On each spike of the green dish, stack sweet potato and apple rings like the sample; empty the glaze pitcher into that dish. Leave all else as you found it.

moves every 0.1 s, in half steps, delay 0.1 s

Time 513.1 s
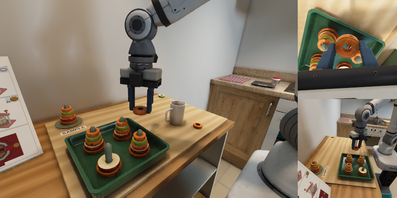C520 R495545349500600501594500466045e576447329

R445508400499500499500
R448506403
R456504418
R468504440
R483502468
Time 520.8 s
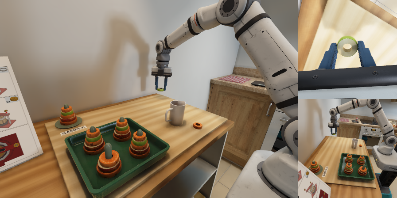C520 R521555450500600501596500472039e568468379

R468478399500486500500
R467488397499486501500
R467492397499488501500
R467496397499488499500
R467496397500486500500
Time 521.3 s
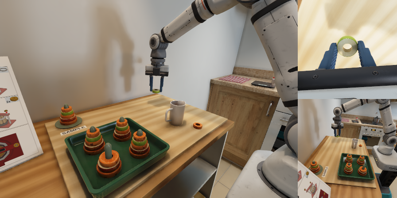C520 R512551423500600500599500483039e569458362

R467496397500486500500
R469494398499488501500
R467494397497488500500
R467494397499486499500
R467492397500486500500
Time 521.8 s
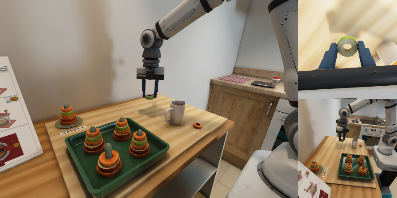C520 R504550396500600500600500495039e570452348

R467492397499488501500
R467492397499488501500
R466494398499488499500
R466492398499486499500
R469492398499486501500
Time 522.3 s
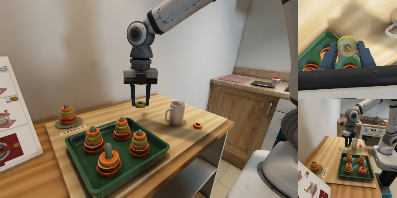C520 R494548369500600500600500507039e571450337

R470492396499486501500
R467494397500488500500
R466496398499488499500
R467498397497488500500
R469500398499486501500
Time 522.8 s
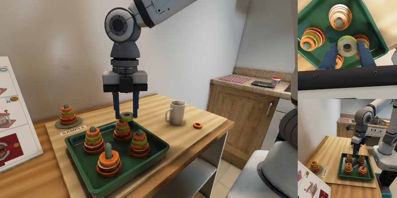C520 R486546342500600500598499519039e569450329

R469502404500488500500
R474502422500490500500
R482502443499492501500
R492500468
hold
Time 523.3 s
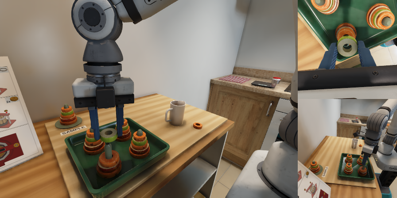C520 R479547321500600500596500528039e564452322

hold
hold
R500510500
R500522500
R499534501
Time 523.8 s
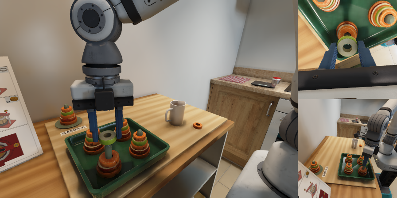C520 R479548320500600500596500528039e563452322

R500538500
R500542500
R500540500
R500528500
R500516500500500500509
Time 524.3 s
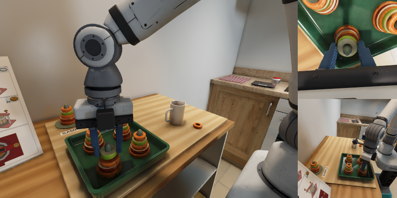C520 R479559320500600500596500528039e559454322

hold
R500502500
hold
hold
hold
R501476501500500500497
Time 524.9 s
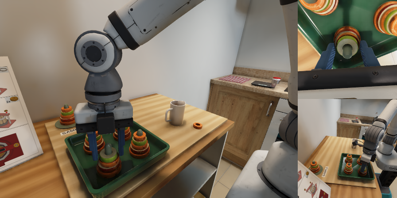C520 R479560320500600500596500528048e558454322

R507450504500498500500
R522430515500494500500
R539428528500490500500
R558438546500486500500
R577456558499482499500
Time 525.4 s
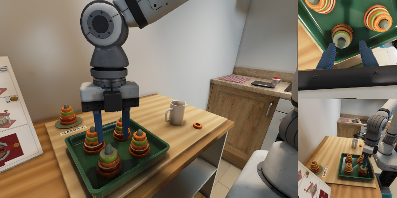C520 R483547323499600500595501532045e567450323

R586478563500480497500
R589498566501480499500
R588514567500480500500
R586524566500480500500
R586532563501480499500
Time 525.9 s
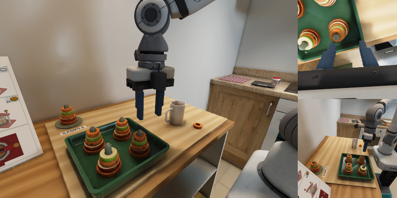C520 R505543340499600499587501548045e587445325

R586536563501480499500
R585536564501478499500
R586536566500478500500
R588536564500480500500
R588534564501480499500
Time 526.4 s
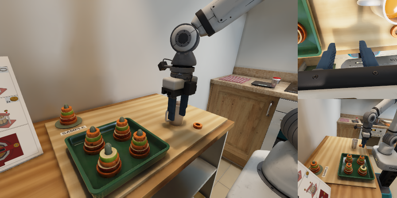C520 R528552356500600499576501564045e598443325

R585534564501480499500
R579536562503482500500
R567532551503484500500
R550524538501488499500
R526512522
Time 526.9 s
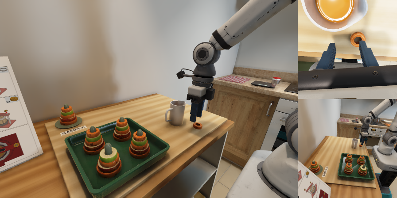C520 R550561371499600500564501576045e602443324

R509504508501498499500
hold
hold
R497514500
R497528500
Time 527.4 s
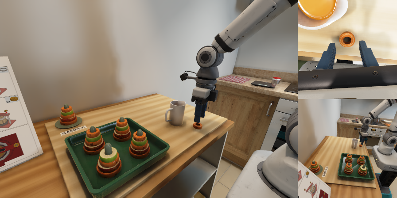C520 R553563374500600500562500578045e601443325

R500526500
R500516500
R500516500
R500522500
R500516500
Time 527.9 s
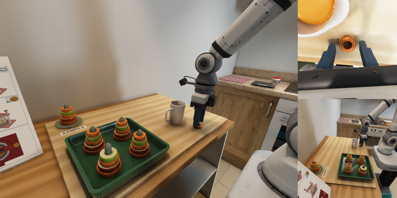C520 R553569374500600500562500578045e597444329

hold
hold
R500500500500500500487
hold
hold
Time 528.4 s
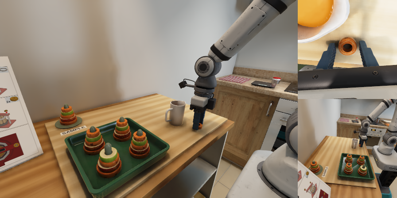C520 R553571374500600500562500578045e596444330

hold
hold
hold
R499482499
R491460495
R475438483
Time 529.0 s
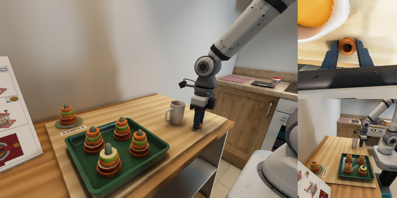C520 R553570374500600500562500578034e597444329

R458428469
R440432456
R429444448
R420460442
R415474438
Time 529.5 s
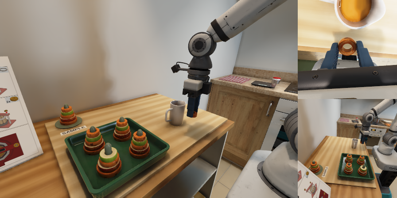C520 R541553365500600501562499578034e604443322

R412484436
R412490436
R412492436
R412494436
R411498434
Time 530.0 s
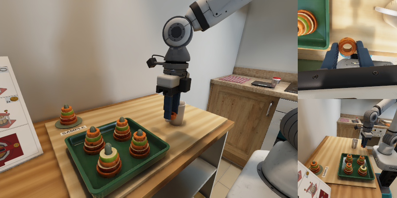C520 R518548349501600500562499578034e594444325

R411498434
R411498434
R412500436
R412502436
R415502438
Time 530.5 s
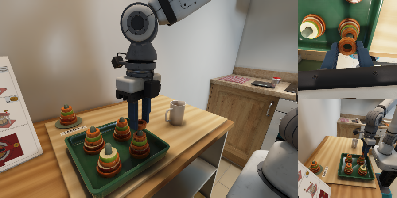C520 R495547332501600500562499578034e576447325

R431502450
R452504464
R474502481
hold
R500500500
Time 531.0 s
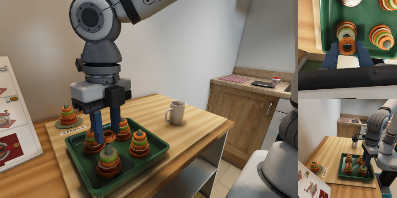C520 R479547321500600500562500578034e563452322

hold
R500502500
R501510499
R503522500
R501536499
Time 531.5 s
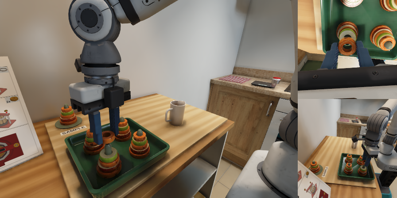C520 R479548320500600500562500578034e562452322

R500544500
R500534500
R501520501500500500508
hold
hold
